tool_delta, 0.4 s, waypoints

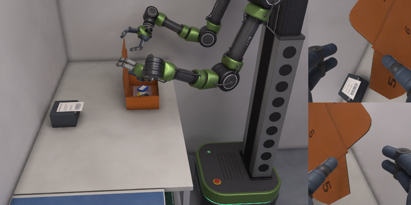R -147 643 1596, -69 14 -71, -52 -77 36, 65, tips 0 -42 146, 12 41 147, -12 41 147. L -138 643 1297, -73 14 67, 50 77 39, 66, tips 0 42 146, 12 -41 146, -12 -41 146. Base. Camera 892, -1 54 84, 100 2 0

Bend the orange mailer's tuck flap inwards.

R505495515502499502492t500506499i500496499m500496499 L507506518498498498492t500494499i500504500m500504500 B500500500
